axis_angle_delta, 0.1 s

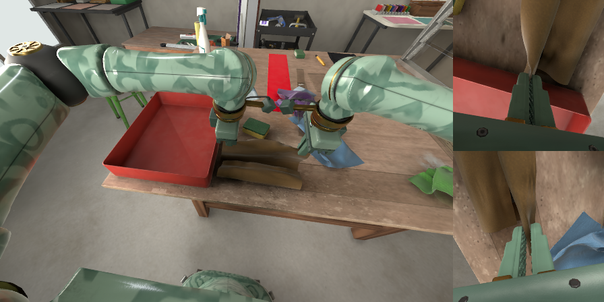R 497 -162 116, 16 -1 -99, 99 0 16, 8. L 499 43 117, 18 1 -98, -98 1 -18, 2. Base. Head 8 52. Camera 201 10 451, 61 9 -79, 14 -99 0

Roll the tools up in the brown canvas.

right position: 0.0 0.0 0.0; rotation: 0.27 -0.92 0.28 0.1; gripper: 0.7
left position: 0.0 0.0 0.0; rotation: -0.15 -0.97 -0.20 0.2; gripper: 0.1
base: 0.0 0.0 0.0
